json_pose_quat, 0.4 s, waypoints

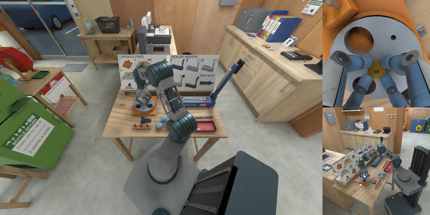R 493 -301 71, 0 0 -100, -79 62 0, 28, tips 0 -23 158, 24 0 158, 0 24 158, -24 0 158. Base. Head -52 50. Camera -12 102 745, 40 -50 -77, -78 -62 0
{"arm": {"position": [0.493, -0.301, 0.071], "rotation": [0.001, 0.437, -0.899, 0.000], "gripper": 0.028, "thumb": [0.000, -0.023, 0.158], "index": [0.024, 0.000, 0.158], "middle": [0.000, 0.024, 0.158], "ring": [-0.024, 0.000, 0.158]}, "base": [0.000, 0.000, 0.000], "head": [-0.902, 0.874]}

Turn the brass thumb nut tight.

{"arm": {"position": [0.494, -0.301, 0.071], "rotation": [0.001, 0.252, -0.968, -0.001], "gripper": 0.012, "thumb": [0.000, -0.014, 0.153], "index": [0.009, 0.000, 0.151], "middle": [0.000, 0.008, 0.151], "ring": [-0.011, 0.000, 0.151]}, "head": [-0.899, 0.873]}
